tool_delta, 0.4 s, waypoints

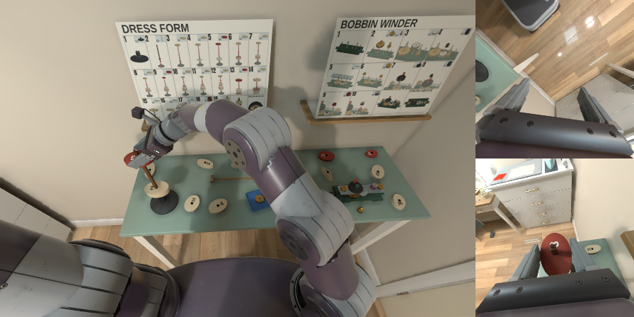R -309 481 403, -79 60 -8, -10 1 100, 58. L -487 533 72, -4 100 0, -72 -2 -70, 94. Base. Camera 784, 0 77 63, 100 0 0

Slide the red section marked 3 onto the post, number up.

R414500564500500500495 L500500500 B500500500
